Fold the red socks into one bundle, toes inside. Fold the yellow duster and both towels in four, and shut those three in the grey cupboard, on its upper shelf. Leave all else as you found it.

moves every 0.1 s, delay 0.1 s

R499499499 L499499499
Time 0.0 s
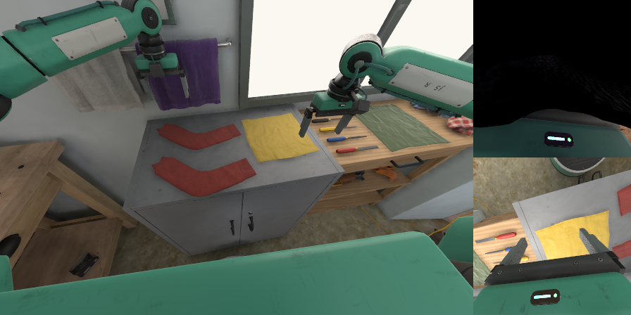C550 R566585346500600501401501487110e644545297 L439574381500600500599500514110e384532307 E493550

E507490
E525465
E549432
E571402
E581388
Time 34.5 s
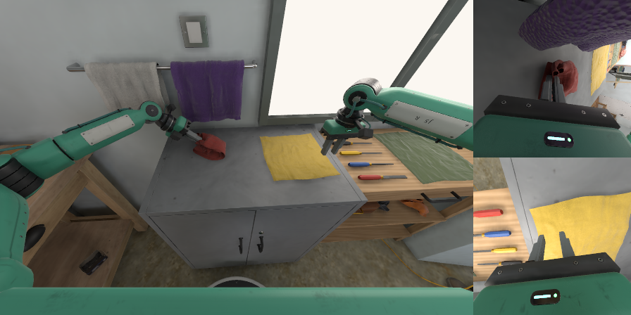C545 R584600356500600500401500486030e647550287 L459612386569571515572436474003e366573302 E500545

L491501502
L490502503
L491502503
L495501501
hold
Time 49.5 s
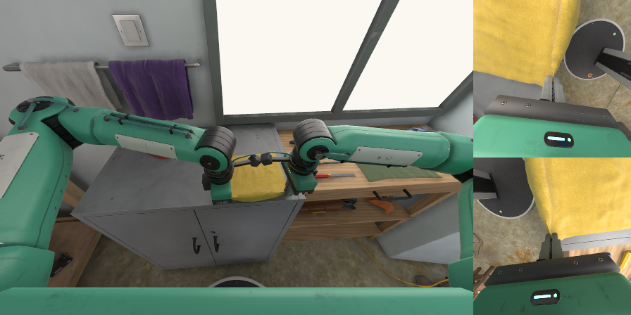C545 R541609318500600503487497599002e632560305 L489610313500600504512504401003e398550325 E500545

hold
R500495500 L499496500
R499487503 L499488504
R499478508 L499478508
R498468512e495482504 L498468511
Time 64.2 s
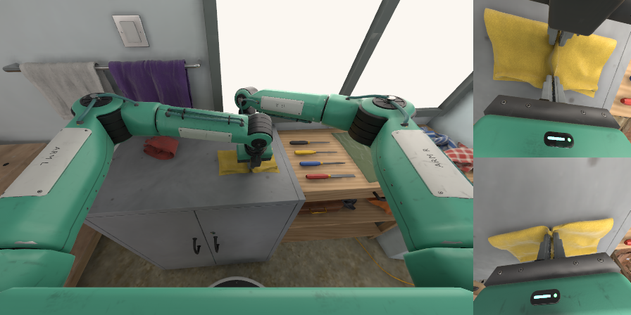C545 R511613370503596472599500511007e584551330 L512614352497596528599500511004e422550331 E500545

R500456499500502500500e498477497 L499456499500502500500
R501455501500505500500 L499455500500505501500
R504455502500507500500 L499455501500507501500
R506457503500509500500 L500458503500509500500
R507468503501511501500 L500469504501511500500
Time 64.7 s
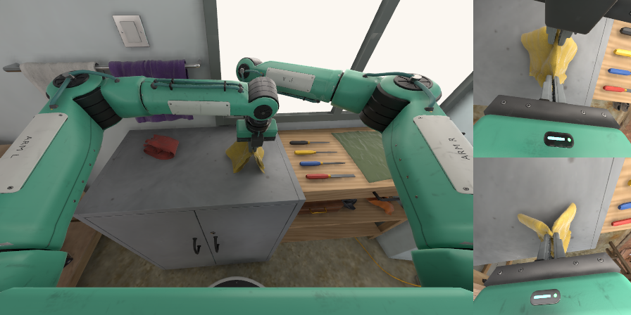C545 R512590371501596473600500504007e585539329 L512591352499596528600500504004e421538330 E500545

R508481504502513501500 L500482504502513501500
R510488506503515501500 L500491507504515502500e496495498
R511491507504517502500 L501494509505517502500
R512493508505517502500 L502495511505517502500
R513493510505517502500 L502496513505517502500
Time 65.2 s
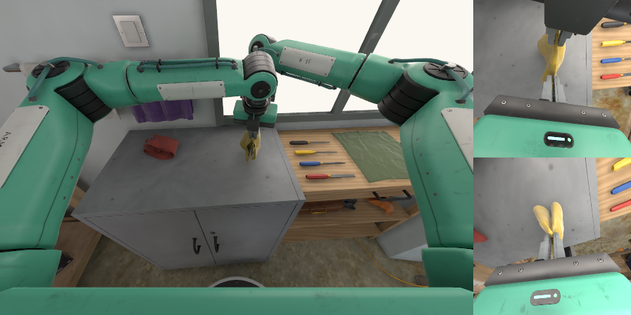C545 R516579374492597478598503478007e591534326 L513581356504595532598503478004e419534328 E500545

R513494511505517502500 L502496516505517502500
R512495512505517502500 L502497517505517502500
R512496512504517502500 L503497517505517502500
R512496512504517502500 L503498517505517502500
R512497511505516502500 L503498518505517502500
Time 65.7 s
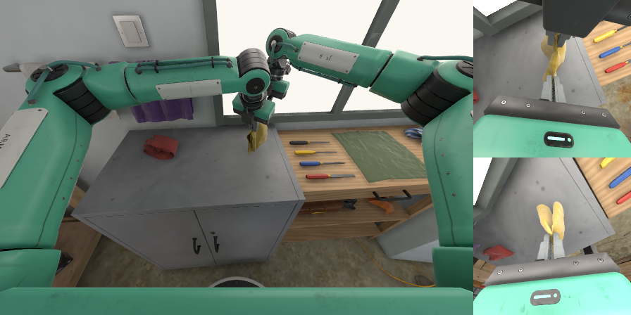C545 R524576381482598492584511446007e602532321 L514580366512592538584511446004e416536328 E500545

R511497511505516502500 L503499518505517502500e499505501
R510498511506516504500 L502499518506516504500e502502501
R509499511507515506505 L502500518507515505500e504501501
R509500510508515506505 L503499518508514506500
R509500511508515507500 L503499519509514507500
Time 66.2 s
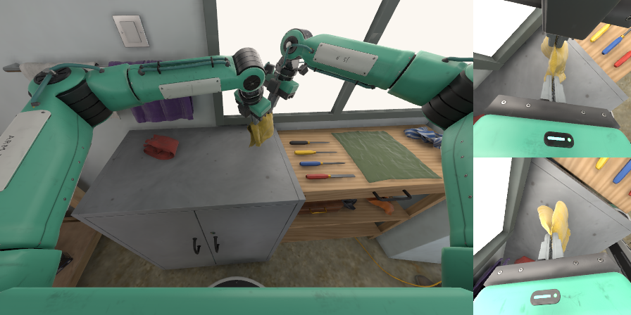C545 R529576387475597507565522427003e609532318 L516580376518589542565521427004e417537328 E500545

R508500511508514507500 L502499520508514507500
R507501511508514507500 L502500520508514507500
R506502512508514507500 L502500520508515506500
R507502512508514507500 L502499521508515506500
R506502512508514506500e508501495 L503500522508514506500
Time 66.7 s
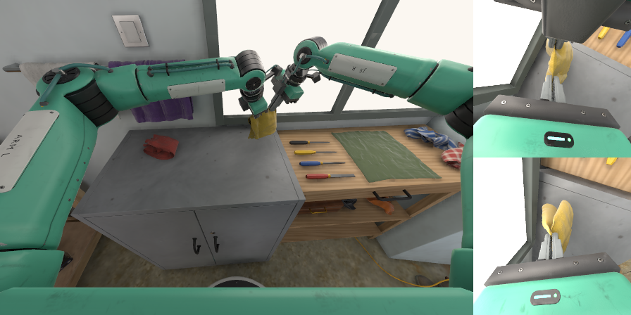C545 R534576394468590529539540417003e618534313 L517580387519585550539540417004e419537329 E500545

R506503512507515506500 L503500521508514506500
R505503512507514506500 L503500520508513506500
R504504511507512506500 L502500518507511506500
R502503508505509504500 L502500514506509504500
R501502505503506503500 L501500510504507503500e503500500
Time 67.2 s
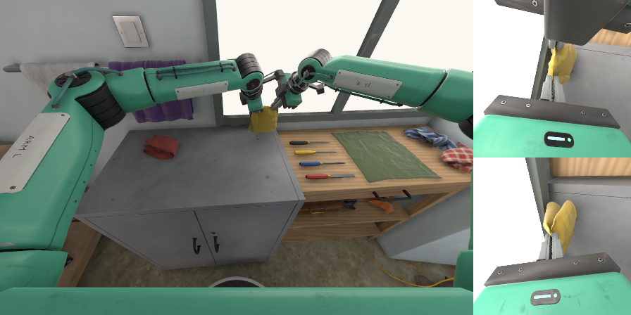C545 R537579401468581549512555417003e622536310 L519581399522580555512554417004e422539330 E500545

R500499502502503501500 Le503499500
R500498500501501500500 L499498500501501500500
R499498499
hold
hold
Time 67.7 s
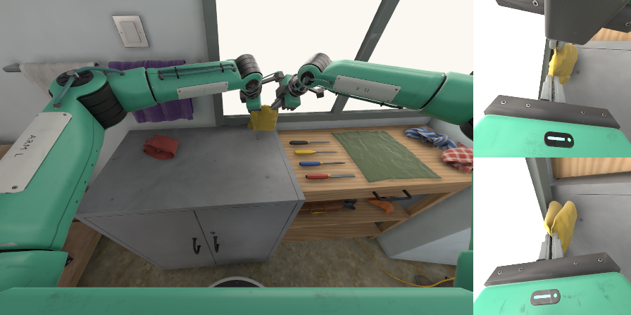C545 R538579403468579553506557418003e623536310 L520581402524579557506558418004e423539330 E500545

hold
hold
L498499498
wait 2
L499499499
hold
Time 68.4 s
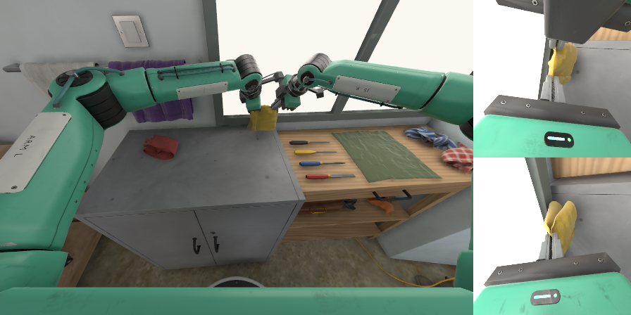C545 R538579403468579553506557418003e623536310 L519581402524579557506558418004e422539330 E500545

hold
L499499499
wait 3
R498507498502500500500 L498507498502500500500
R497515497505500500500 L497515497504500500500
R497522496507500501500 L497522496506500500500
R498526493507500501500 L498525493508500501500
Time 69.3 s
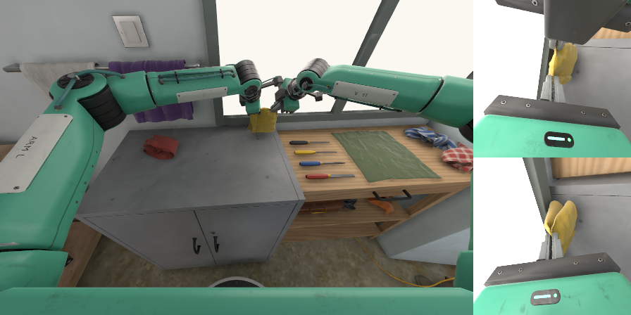C545 R537583403468577556506560420003e623538310 L519584401524577559506560420004e421540330 E500545

R499526486507500500500e508511496 L499525486507500501500
R499523479506500500500e509508494 L499523480505500500500
R499522476504500500500 L499523477504500500500
R499522476503500500500 L499522477503500500500
R500522477 L500522477502500500500
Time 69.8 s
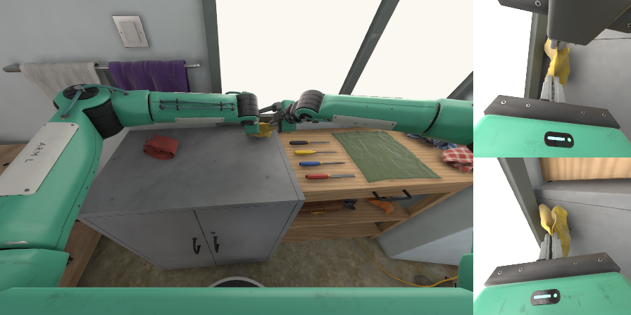C545 R537596395468570564505569428003e629544306 L519598394523570568505569427003e418547331 E500545

R500521476 L500521476e500509501
R500519475501500500500e510522493 L501519475501500500500
R500518475e512532491 L501518475
R501517476e511531491 L501517476
R501513478 L500513479
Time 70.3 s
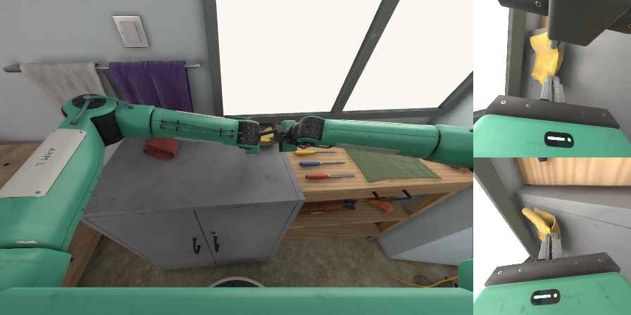C545 R538608383468568566505571430003e635555302 L519609382523568570505571429003e417552331 E500545

R499509482e506520493 L500509482
R499506487e505519494 L499507486
R500503493
L499500498
hold
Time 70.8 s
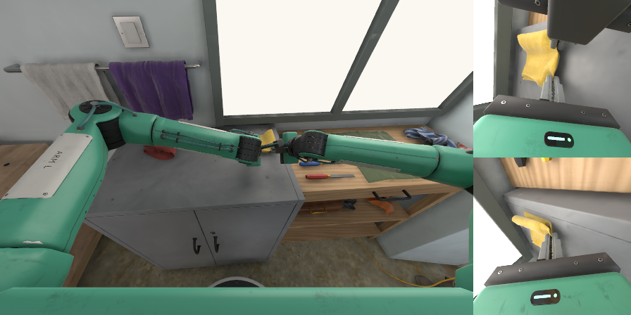C545 R538613375468568566505571430003e638565298 L520615374523568570505571429003e417555331 E500545

hold
R499497501500500500510 L499497501500500500510
R499495503500500500521 L499495503500500500521
R498495504 L499494503
R498495501 L499495501
R500495492 L498495492
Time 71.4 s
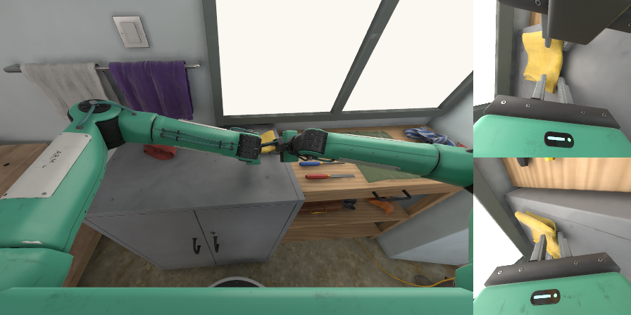C545 R538612376468568566505571429024e638564299 L520614375523568569505570429024e417554331 E500545

R501494482500500500504 L496494480501500500504
R502490475 L493489473
R504483473500500500504 L488483473500500500504
R504476477 L483477478e483484495
R504473483 L481474483e481479493
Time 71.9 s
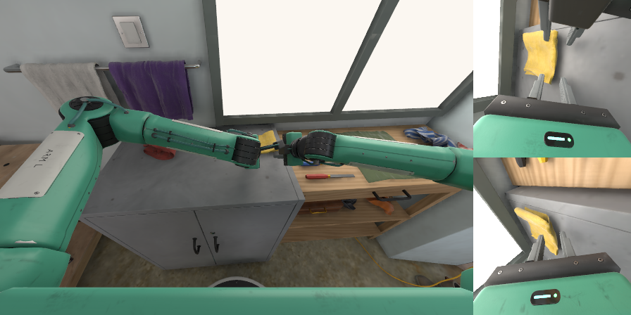C545 R540608367468568566505571429032e642563294 L517609365523568570505571430032e414552330 E500545

R503475489 L483476490e483482493
R502480494 L486480495e486490494
R501488498 L492488498
R500496499500500500503 L497497498500500500503
hold
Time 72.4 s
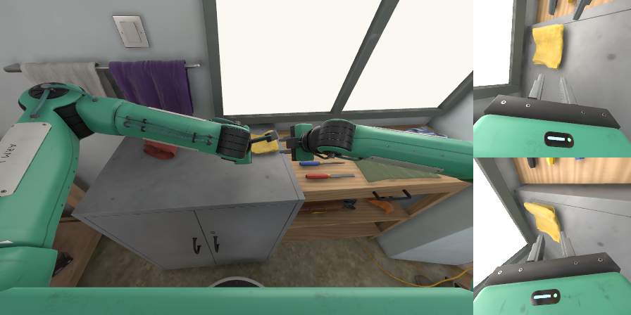C545 R542596362468568566505571429032e645558290 L510598361523568570505571429032e406544327 E500545

hold
L499499499
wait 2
B499503500
B497512500
B494525500
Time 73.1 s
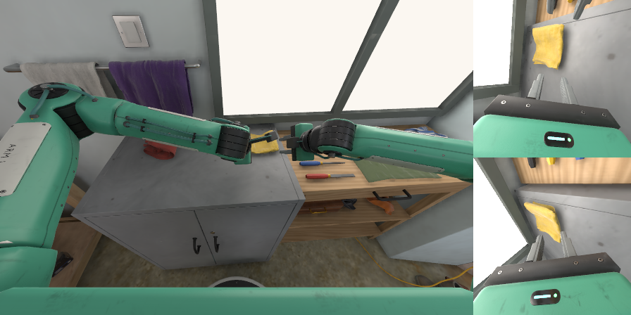C545 R542596362468568566505571429035e644558290 L509598360523568570505571429035e406544327 E500545

B491537500
B489547501
B487555501
B486559501
B485561501
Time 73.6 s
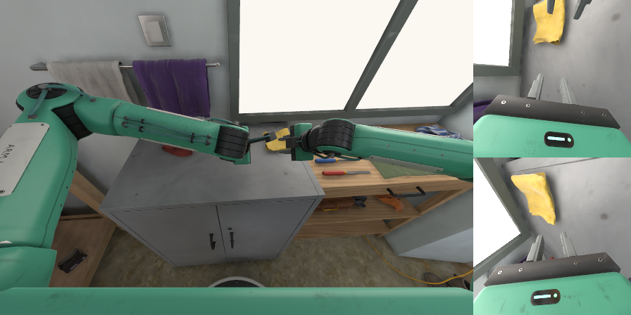C545 R541596362468568566505571429035e644558290 L509598360523568570505571429035e405544327 E500545

B486559501
B487554501
B489546501
B491537501
B494525500
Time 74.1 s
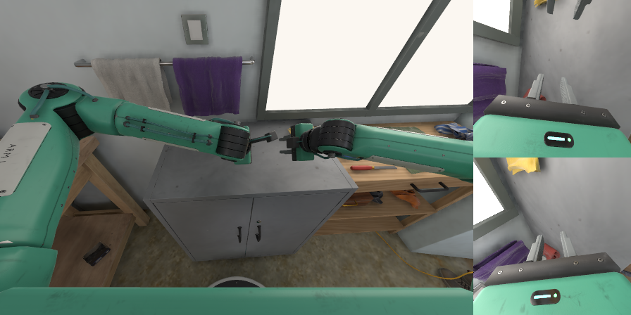C545 R542596362468568566505571429035e646558290 L510598361523568570505571429035e407544328 E500545

B497513500
hold
hold
hold
hold
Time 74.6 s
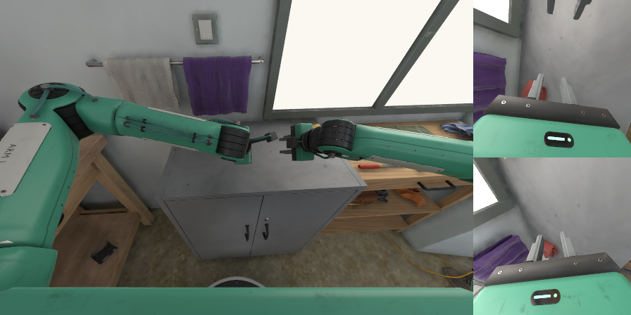C545 R542596362468568566505571429035e645558290 L510598361523568570505571429035e406544327 E500545

hold
hold
hold
hold
E504489
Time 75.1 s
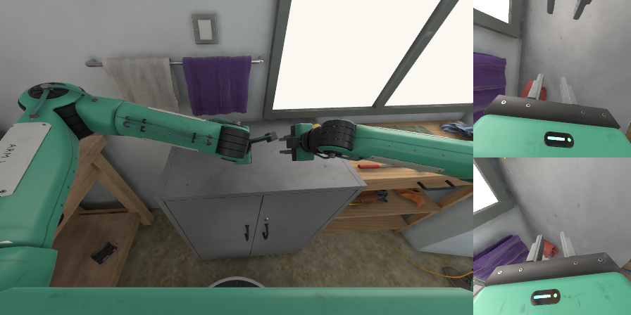C545 R542596362468568566505571429035e645558290 L510598360523568570505571429035e406544327 E500545

E512466
E520442
E523434
E519448
hold
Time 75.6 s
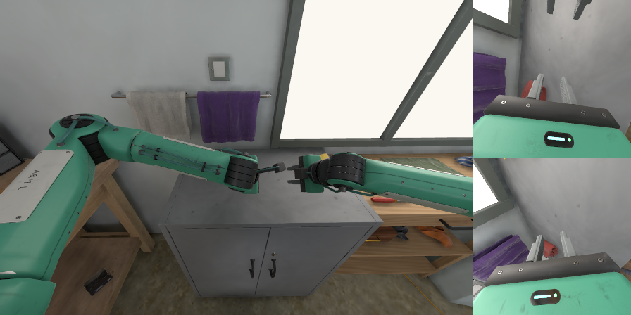C534 R550600357472568568500571429035e649562279 L518602358527568568500571429035e413548332 E504534

hold
hold
hold
hold
hold
R492489502500501499500 L490490502500499501500
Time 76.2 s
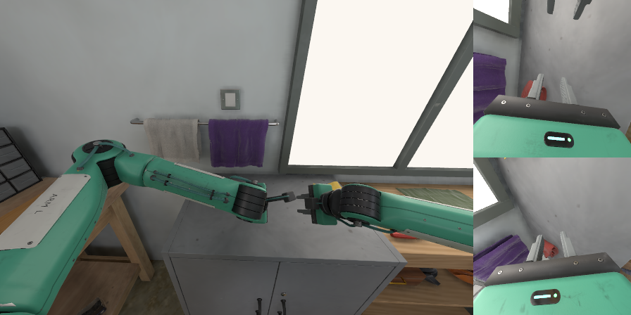C528 R556603355475568569497571429035e650564272 L523604356530568567498571429035e417550334 E506528

R485479506499501498503 L481479505499499501503
R478470512498502497500 L472469510498498502500
R475464516498503497503e476478534 L466465514498498503500
R475462518498503497500e473473533 L466462517498498503500
R477463519497503497500 L468462519498497503504
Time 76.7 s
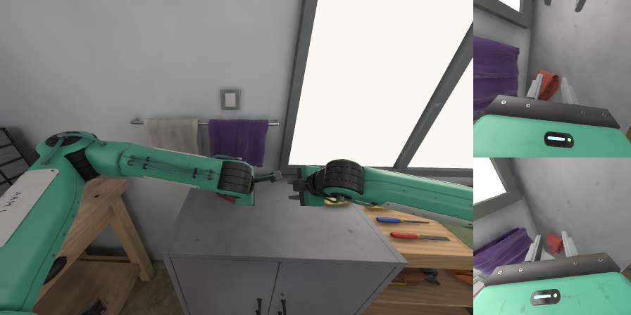C528 R546589361480571568497569427041e643558283 L511591362526571566497569427038e407543330 E506528

R479465521497503497500 L470464521498497503500
R481465523498503497504 L471465523498497504503e481484487
R482466524498503497500 L472467524498497504500e486486489
R484468525498503497503 L474467525498497503500e490489491
R486469526498502497500 L476468526498498503500e493491493
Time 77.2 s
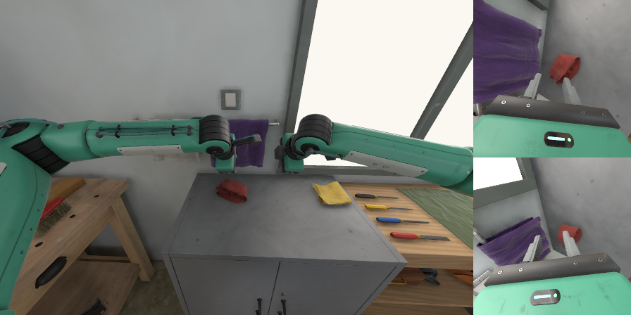C528 R536570373488575565497565424048e627545298 L495572374518575564497565424045e395534322 E506528

R487470527498502497500 L477469527499498503504e497492495
R490471527498503497500 L478470528499497503500e501492497
R492472528499503497504 L479472529498497503500e504493499
R494473530499503497500 L482472530498497503500e508492501
R496474531498502497500 L483473532499498503504e512493503
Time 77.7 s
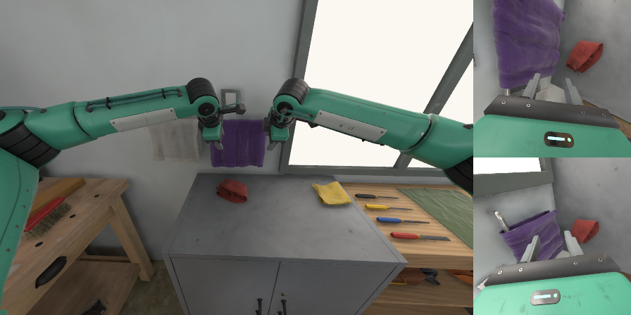C528 R530555389495579561497561421052e611535307 L483556390511579561497561421049e393529319 E506528

R497476534498502498500 L485475535499498503500e516494505
R498478536499502498504 L487477538498498503500e522494508
R499480536499502498500 L489479538498498503500
R500483533499502498500 L491482535499498502503
R501487525 L494486527500498502500
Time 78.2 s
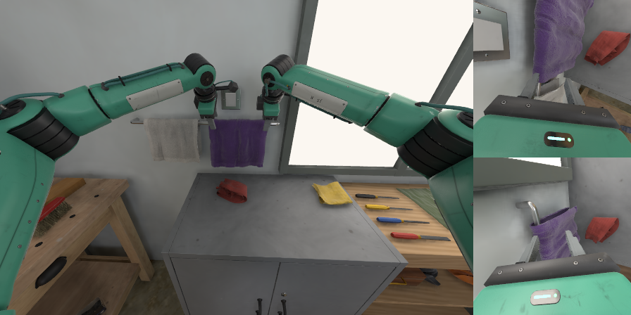C528 R528544408501582558496558418056e592528312 L475544410505582557496558418057e402525322 E506528

R502490517500501499500 L496490519
R502494508 L499494508
R501497502501500499500 L500497501
hold
hold
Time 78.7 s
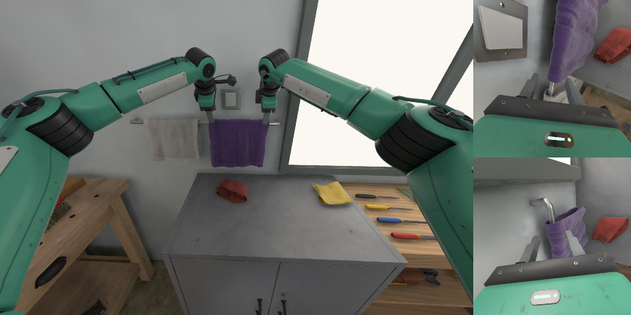C528 R528540415503582557497557418056e582527315 L474540417503582558497558418056e409524324 E506528

hold
hold
L502499499
hold
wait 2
R501508503 L501509501
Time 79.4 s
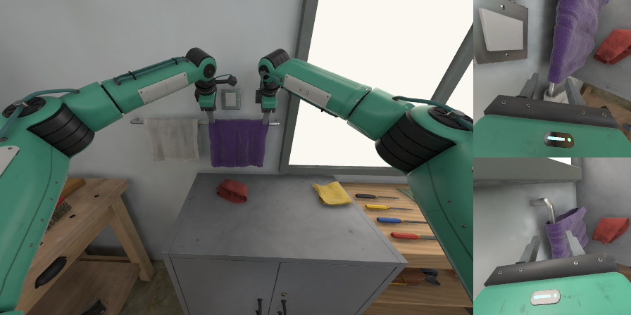C528 R529540415503582557497557418056e582527315 L474540417503582558497558418056e409524324 E506528

R501516508 L501518504500500500497
R501519510 L501521508
R501516510500500500497 L501517510500500500497e506507505
R501512507 L501512508500500500497
R501509505 L501508505
